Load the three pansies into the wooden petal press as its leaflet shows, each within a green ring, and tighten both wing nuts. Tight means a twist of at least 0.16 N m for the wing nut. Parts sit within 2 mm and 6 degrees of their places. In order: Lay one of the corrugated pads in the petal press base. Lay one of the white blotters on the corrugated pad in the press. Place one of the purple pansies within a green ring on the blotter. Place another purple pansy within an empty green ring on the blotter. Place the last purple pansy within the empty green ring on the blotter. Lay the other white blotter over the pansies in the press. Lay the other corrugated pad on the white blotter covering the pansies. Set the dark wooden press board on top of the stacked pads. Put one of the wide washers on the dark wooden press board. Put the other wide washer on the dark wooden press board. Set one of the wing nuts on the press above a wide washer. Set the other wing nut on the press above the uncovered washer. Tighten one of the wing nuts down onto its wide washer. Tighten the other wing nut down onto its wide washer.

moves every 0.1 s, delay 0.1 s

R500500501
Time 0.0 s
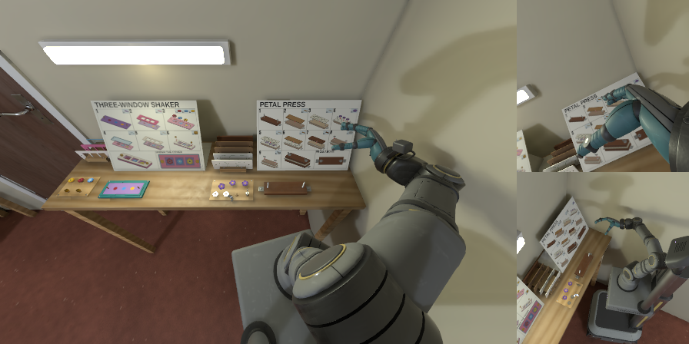C552 R554578341417528548549496587080t513490603i518589604m503590605e520549250

R500498501
R500492501e500492500
R500483501e500483500
R500474501e500475500
R501467501e499473499
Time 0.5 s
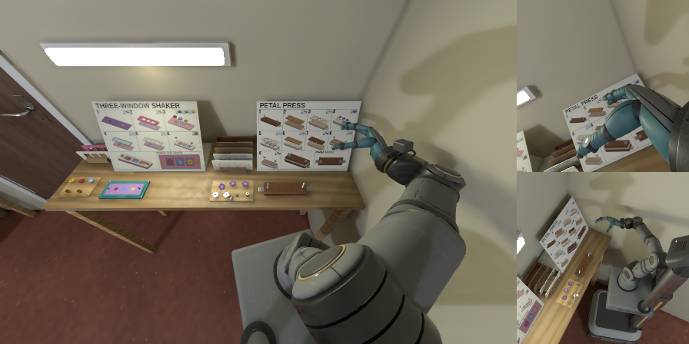C552 R554575341417528548549496587080t513490603i518589604m503590605e520546250

R500469501e500473499
R500470501e500473500
R500473501e500473500
R500474502e500473500
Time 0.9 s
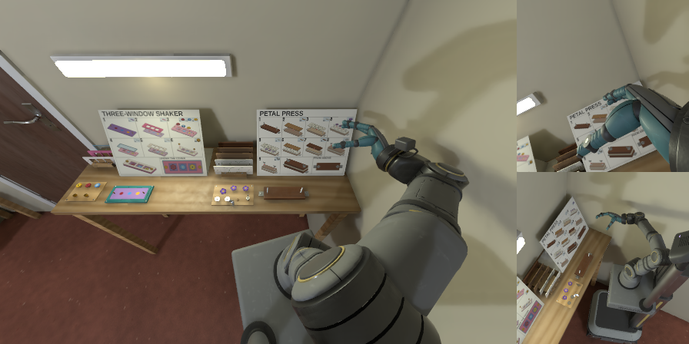C552 R554573341417528548549496587080t513490603i518589604m503590605e520546250

R500475502e500473500
R500479501e501473501
R500486501e501479502
hold
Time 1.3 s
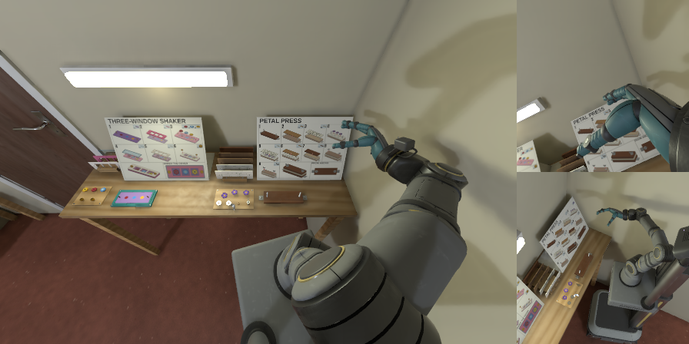C552 R560573342417528548549496587080t513490603i518589604m503590605e526545251

hold
hold
hold
B499504498
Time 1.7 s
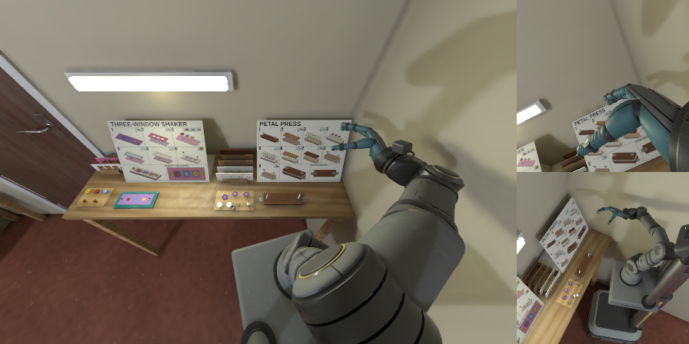C551 R554576342418528549551496586080t513490603i518589604m503590605e518548251

B497512494
B495524489
B492535484
B490545480
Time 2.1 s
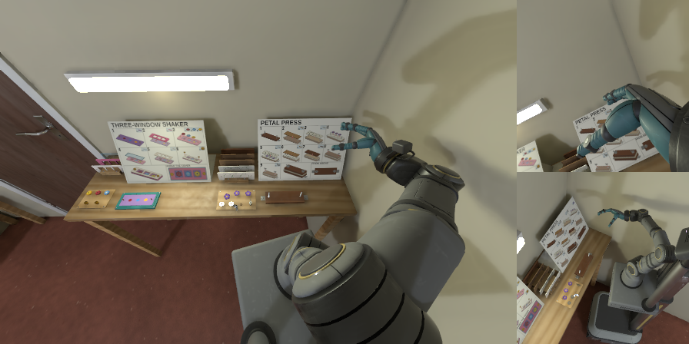C552 R553578341417528548549496587080t513490603i518589604m503590605e520549250

B488553476
B488559473
B487564471
B486566469
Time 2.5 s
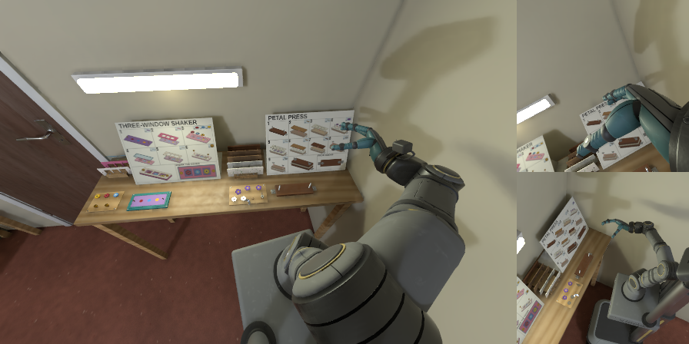C552 R552576336418528549550496586080t513490603i518589604m503590605e516547245

B486567469
B487565470
B487561472
B488555474
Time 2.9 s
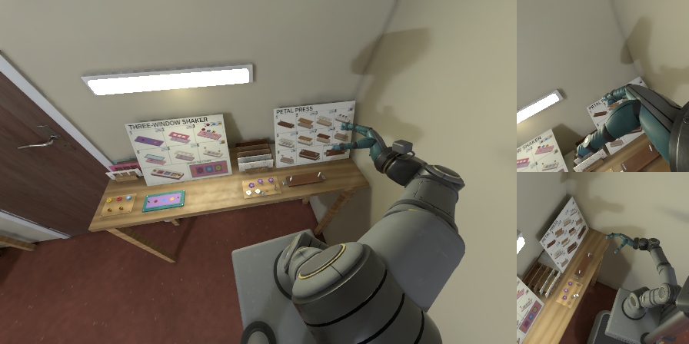C552 R548574337418528550551496586080t513490603i518589604m503590605e513546247

B490548478
B492539482
B493528487
B496517492
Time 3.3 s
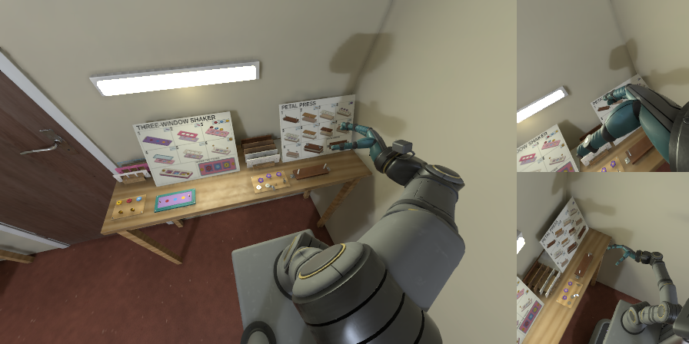C552 R555576341417528548549496587080t513490603i518589604m503590605e523547251

hold
hold
hold
hold
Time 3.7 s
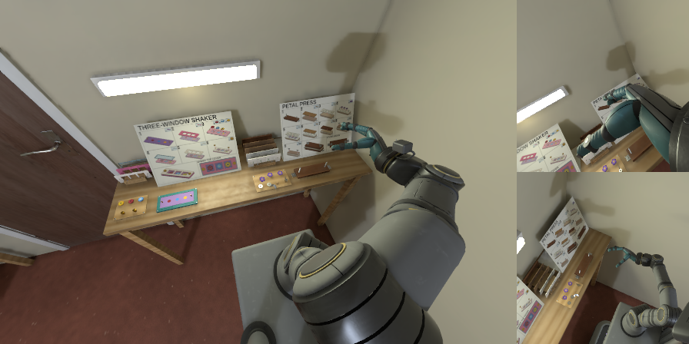C553 R554580340417528548549496587080t513490603i518589604m503590605e520551249

hold
hold
hold
R500512506494500497500t500504501i500497501m500496500
R500525512488500495500t500509501i500491501m500491500
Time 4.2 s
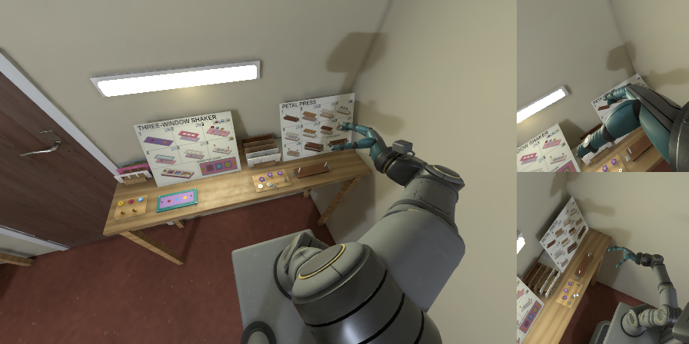C553 R554581340417529548549497587080t513490604i518589604m503589605e520551249

R500536517482500492500t500511501i500489501m500488500
R500541519480500491500t500513500i500488500m500488500
R501543518479500489500t500511500i500490500m500488500
R502543518480500488500t500511500i500489500m500488500
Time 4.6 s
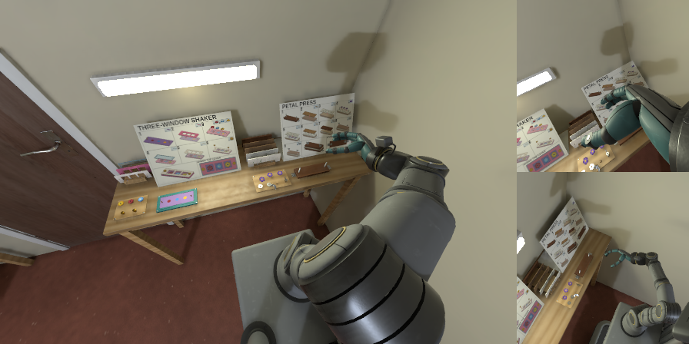C553 R554592345420544541549509587060t513503605i518576606m503576605e522550253

R502542517481500486500t500513500i500489500m500488500
R503541516482499485500t500512500i500489500m500488500
R503540516483499483500t500511500i500488500m500488500
R504539516484498482500t500509500i500494500m500495500
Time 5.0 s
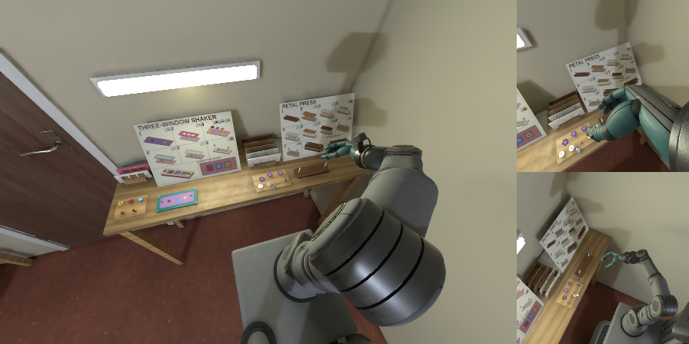C553 R555607350429564528551520584032t513517605i518562606m503562605e525548259

R504536517486497481500t500503500i500494500m500495500
R504535518488496480500t500504500m500497500
R503531520490496479500t501506498i500494498m500496499
R502529521492495479500t500502500i500499500m500499500
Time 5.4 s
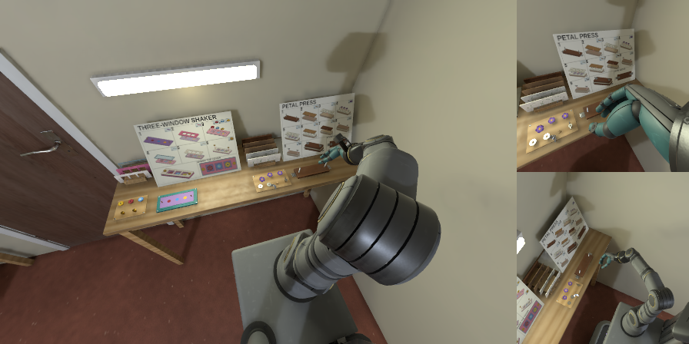C553 R557622356447584512553522582018t513524604i518554605m503555605e529548268

R500525523495493479500
R498523526497492479500
R494521529499490479500
R490519532501489480500
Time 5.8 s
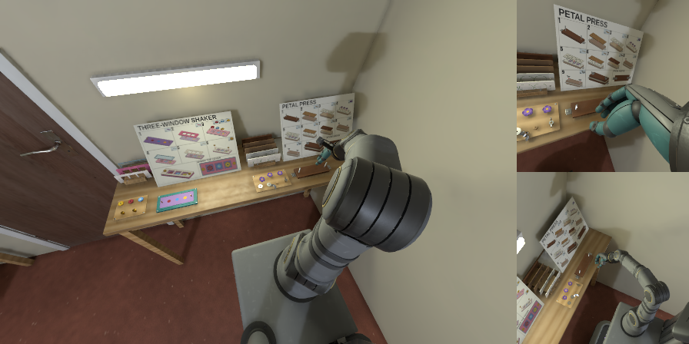C553 R557631364468595504550513586018t513524605i518555606m503555605e531548275

R486516534504487481500
R481515535506485483500
R475513535507484484500
R469511535508483486500
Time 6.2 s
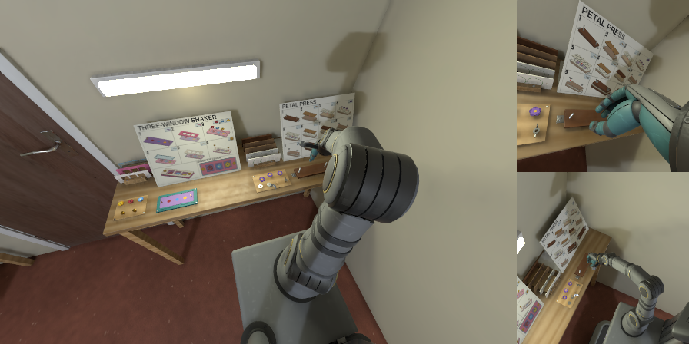C553 R553636374486599505538501592018t513524605i518555606m503555605e533549281

R463510535509482488500
R458509533510481491500
R454508531511481493500
R450508528511480495500
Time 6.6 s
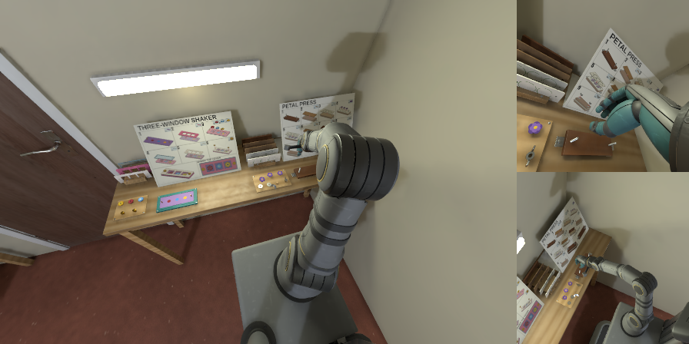C553 R541639386498599513517487598018t513524605i518555606m503555605e532551289

R446507524511479496500
R443507521511479498500
R441508521510479500500
R442511523508481501500
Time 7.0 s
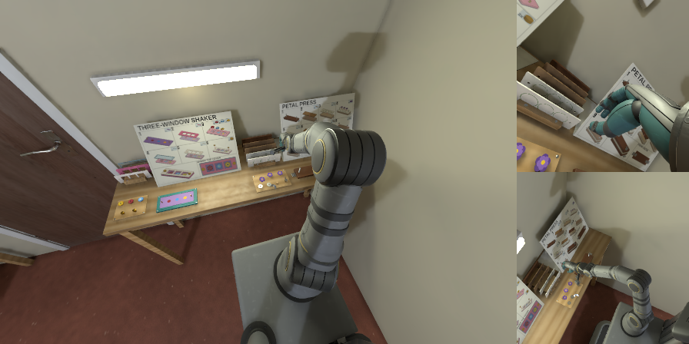C553 R523641394498597525493474596018t513524605i518555606m503555605e533553296

R449517533504484501500
R458523542500489500500
R470528549497494499500
R479530550495497499500
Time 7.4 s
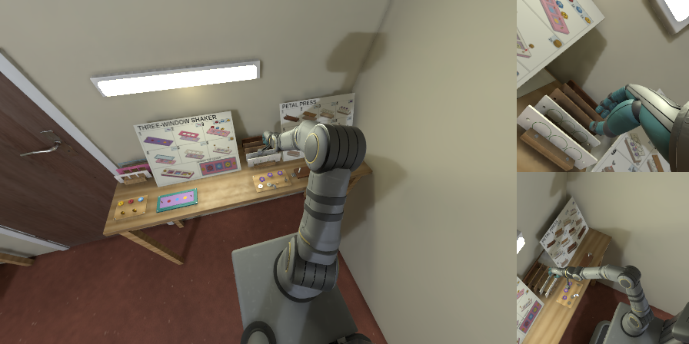C553 R504648408493596528475471593018t513524605i518555606m503555605e532563311

R488529541496499499500
R494526529497500499500
R498523517
R499519510
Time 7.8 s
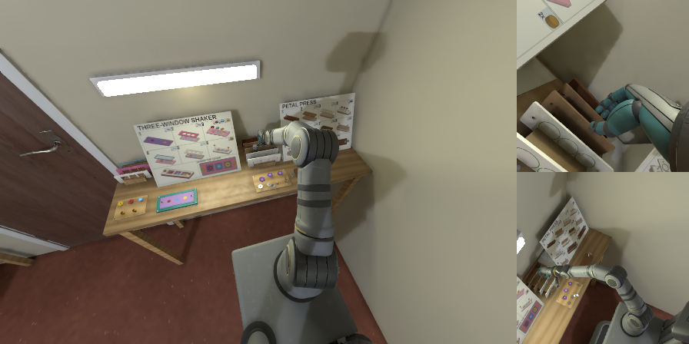C553 R501657418493597524474475593018t513524605i518555606m503555605e530572320

R500513505
hold
hold
hold
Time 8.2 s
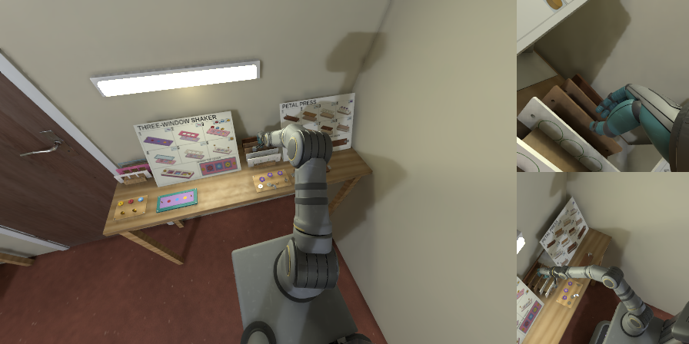C553 R501661420494597524474476594018t513524605i518555606m503555605e529576324

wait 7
R501506502
R501513504
R501518506
R501518505
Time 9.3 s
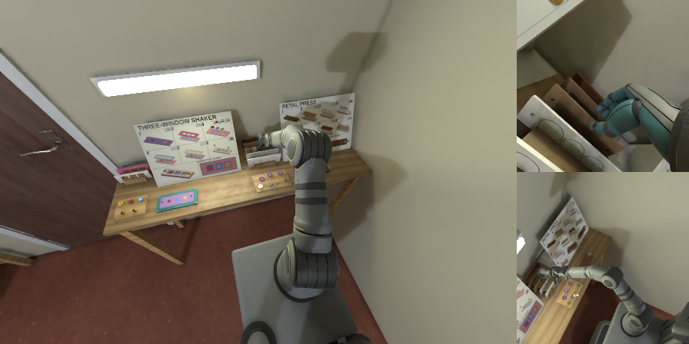C553 R501663421494597524474475594018t513524605i518555606m503555605e529578325

R501512503
hold
hold
Rt500503500i500496500m500497500
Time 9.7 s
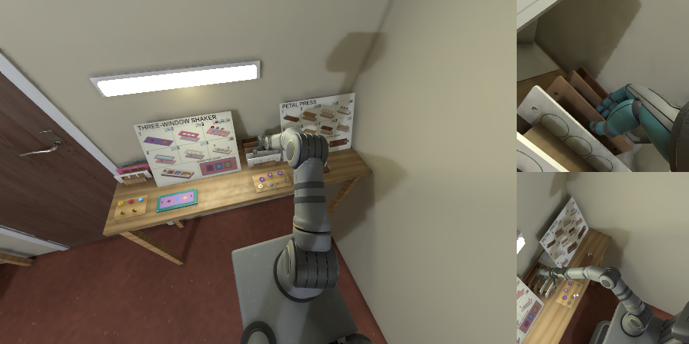C553 R501668422494597524474476594018t513524605i518555606m503555605e529581327

Rt500505500i500493500m500495500
Rt500506500m500494500
Rt500505500i500493500m500494500
Rt500505500i500493500m500494500
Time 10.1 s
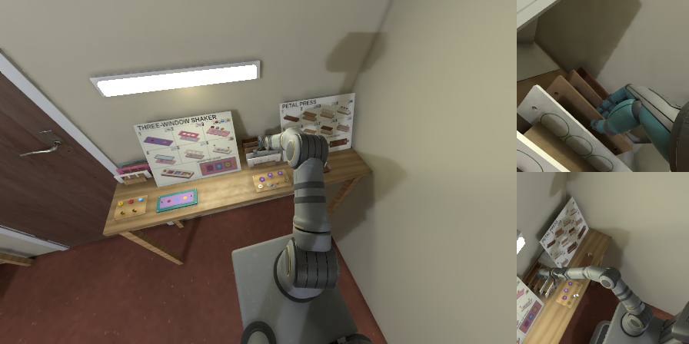C553 R501668422494597524474476594007t513529605i518549606m503550606e529581327

Rt500505500i500494500m500494500
Ri500495499m500495500
Rt500505498i499495498m500499499
Rt501510496i499494497m500499498
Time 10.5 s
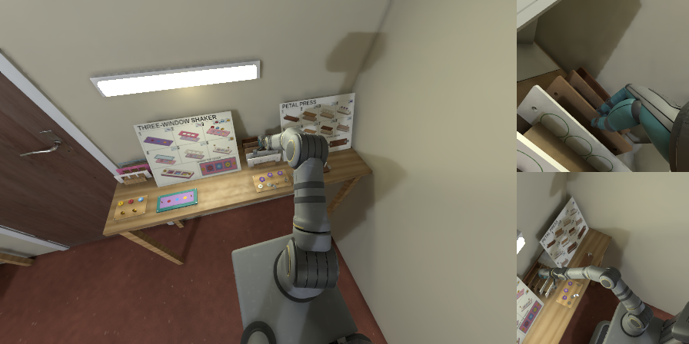C553 R501668422494597524474475593001t513531606i518544606m503545606e529581327

Rt501512495i499493497
Rt501512496m500497498
Ri500491497
Rt501510497
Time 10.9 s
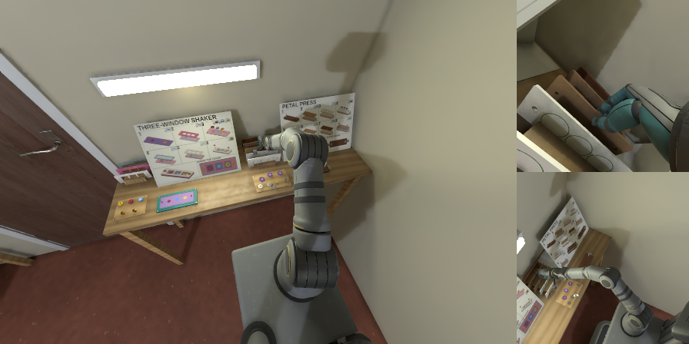C553 R501668422494597524474476594000t513533604i518545606m503545605e529581327

R500494501
R500484501
R500470500
R501457498
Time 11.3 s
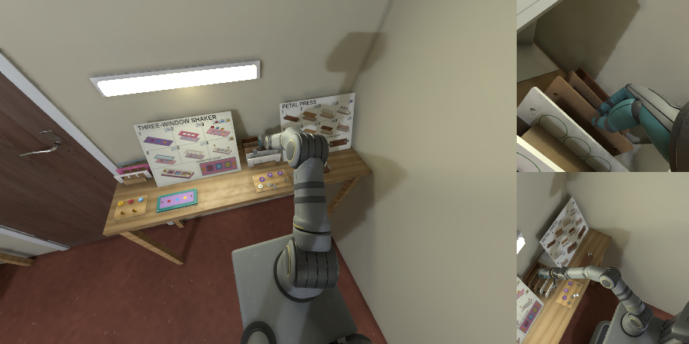C553 R501666422494597524474475594000t513532605i519544606m503545605e529580326

R503451493499502503500
R506453485497506508500
R509463479496511513500
R511474475495514516500
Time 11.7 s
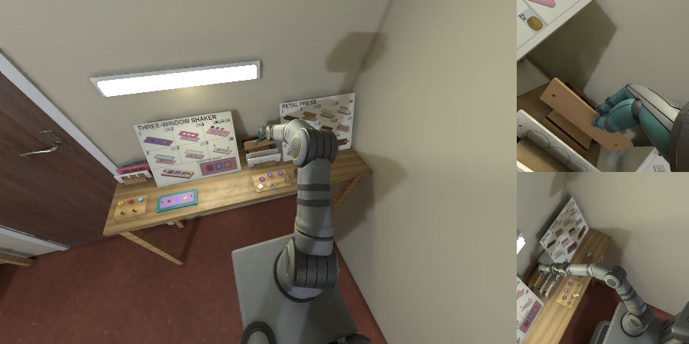C553 R502649419490597523479476595000t513532605i519543606m503545605e532569318

R511484474495515517500
R513489473494515518500
R513491473494515518500
R514492474494515518500
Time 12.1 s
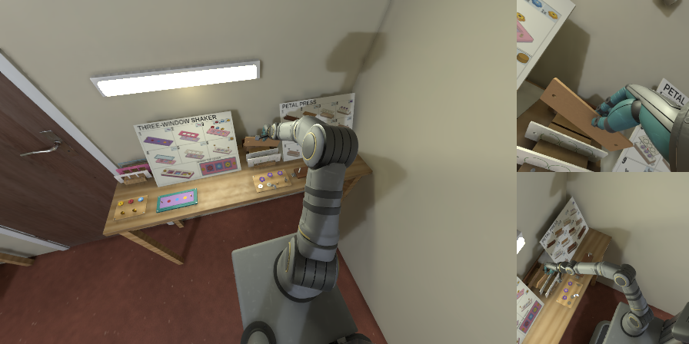C553 R505644411476595520498479598000t513532605i519543606m503545605e535564312

R514493475494515518500
R515495476494516518500
R517496477494516518500
R518497478495516518500
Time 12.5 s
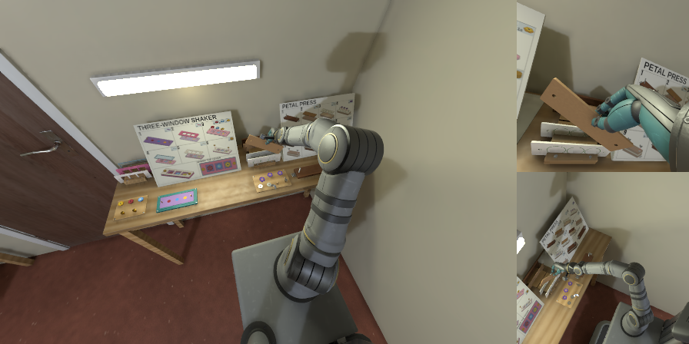C553 R510641402458589520522489597000t513532605i519543606m503545605e542559303

R520498479495515518500
R521499480495515518500
R522500481494515518500
R522501482494516518500t502512496
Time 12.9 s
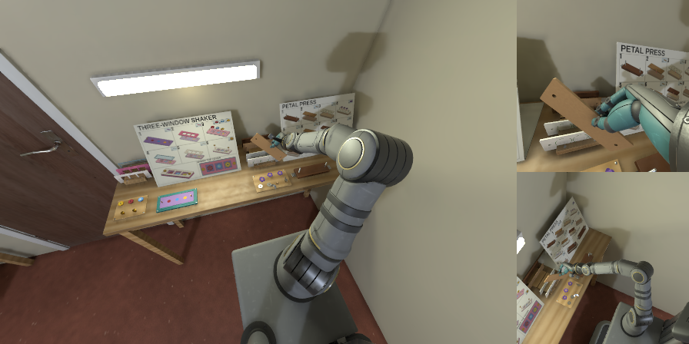C553 R516640395444579524541501591000t513532605i519543606m503545605e550557297

R523502482494516517500
R523503483495516517500
R523504485495515517500
R523505486495515518500
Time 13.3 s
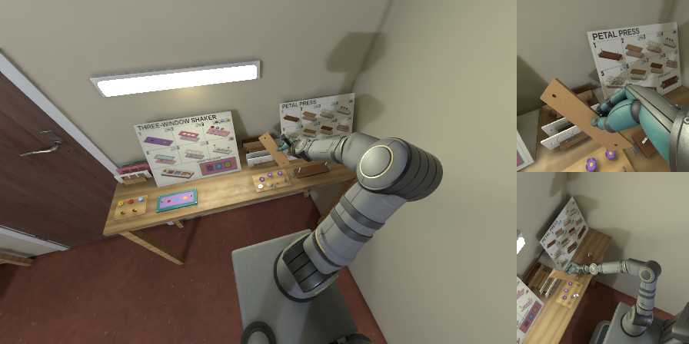C553 R523641389434569531556517581000t513532605i519543606m503545605e557558291

R524505488494516518500
R524506489494516518500
R523507490494516518500
R523507491495516517500
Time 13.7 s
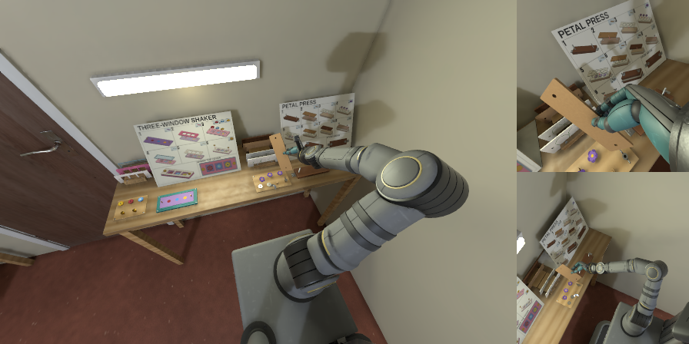C553 R531642385428556540564535568000t513532605i519543606m503545605e564561286

R523508493495516517500
R523508494495516517500
R523509495495516517500
R523509496495516517500
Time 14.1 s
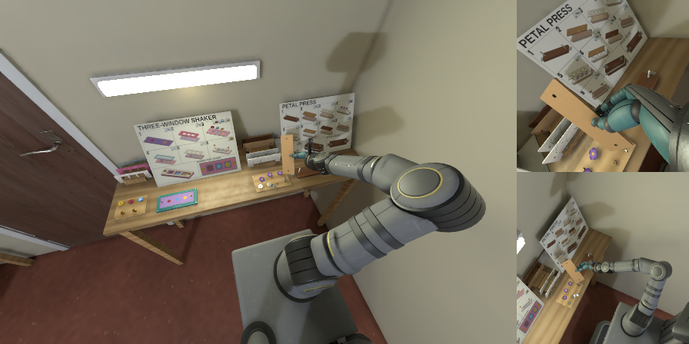C553 R539644382426544551567552553000t513532605i519543606m503545605e570564283

R523509497495516517500
R523509498495516517500
R523510499494517517500
R522511499494517517500
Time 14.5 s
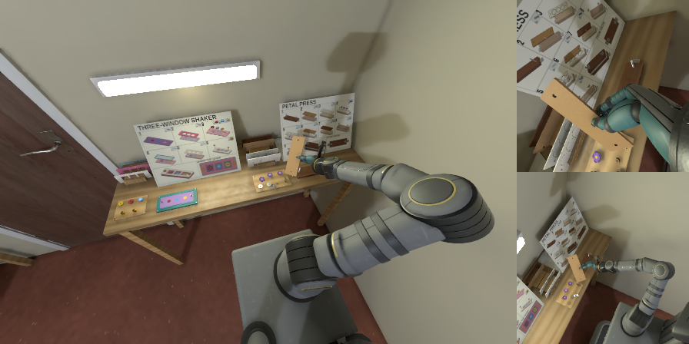C553 R547647382429532562563568537000t513532605i519543606m503545605e574568280

R521511500495517517500
R521511500495516517500
R520512501495516517500
R519512501495516517500
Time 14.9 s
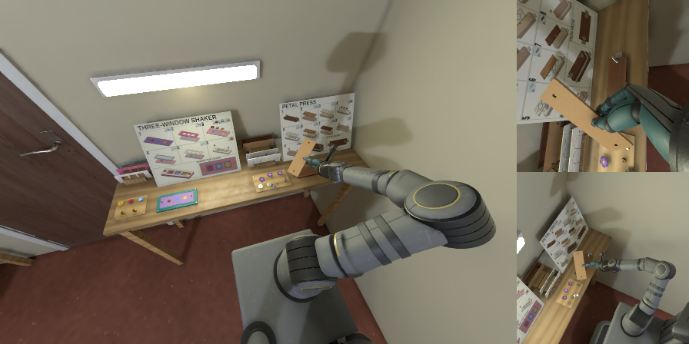C553 R554650382435524573555580523000t513532605i519543606m503545605e577570280

R517513502495517517500
R517513503495517517500
R516514503494517517500
R516514504495517517500
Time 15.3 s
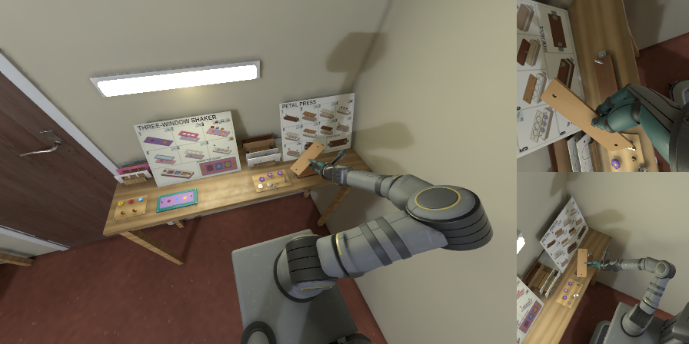C553 R561655383448516584539592507000t513532605i519543606m503545605e580574281

R516514504495517517500
R516515504495517516500
R514516504495515515500
R511517503495513513500
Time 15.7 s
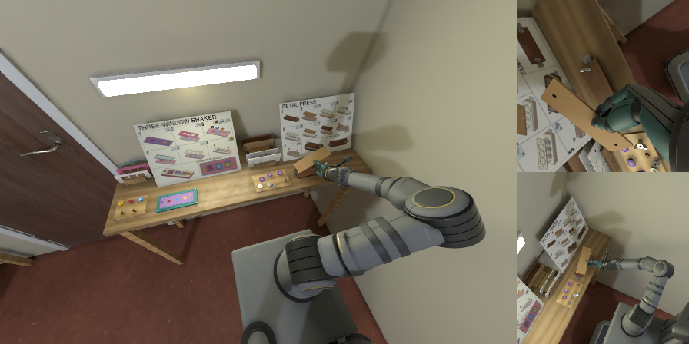C553 R567659384463512592520598495000t513532605i519543606m503545605e582578283

R507518502496511511500
R504518501497509508500t503513495i498492497m501497499
R501515501498506505500
R500509501499503503500
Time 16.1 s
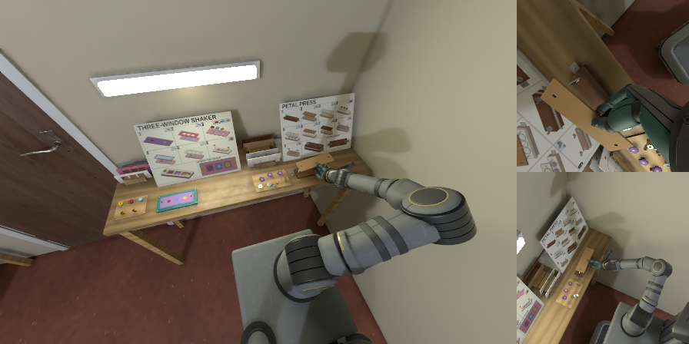C553 R570665385473512595507599489000t513532605i519543606m503545605e584581284

hold
hold
hold
hold
hold
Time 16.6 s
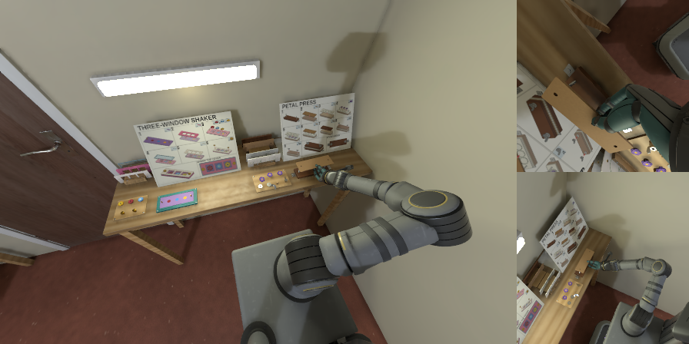C553 R570667385475512596504599488000t514532604i518544606m504545605e585584284

hold
hold
hold
R500500501
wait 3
R498503500499500502500
R498505500497500504500
R498506500
R499505500
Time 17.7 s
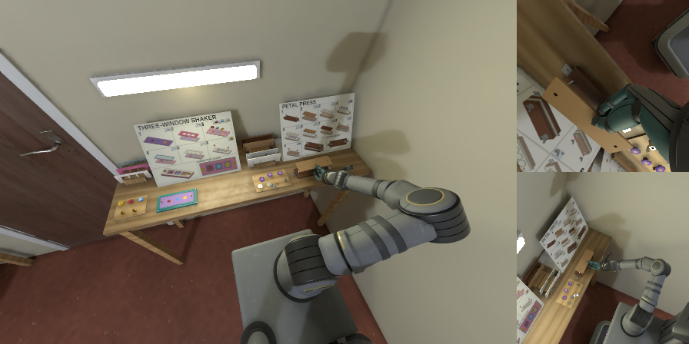C553 R569669385474514596501599486000t514532604i518544606m504545605e584582287

R500504500
R500504500
R500505501
R500506501499500500500
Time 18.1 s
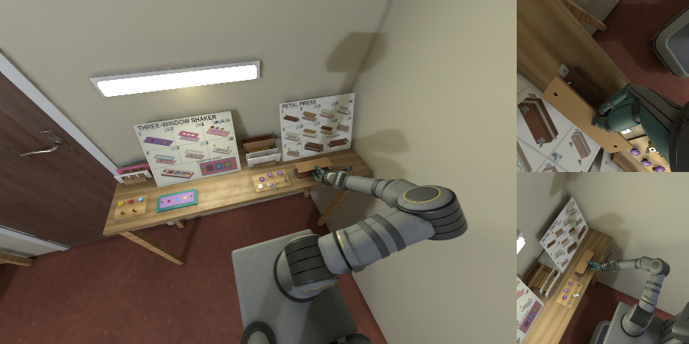C553 R569670385474514596501599486000t514532604i518544606m504545605e584583287

R499505501496500499500
R499504500492500498500
R499503501489500497500
R500502501488500497500
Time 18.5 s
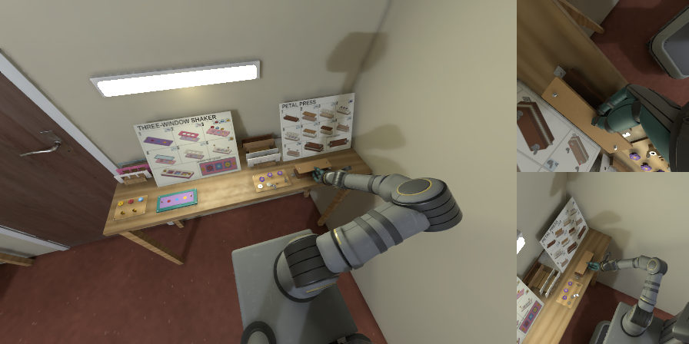C553 R569672385474519595502598480000t514532604i518544606m504545605e582581290

R500501502488500497500
R500500502488500497500
hold
hold
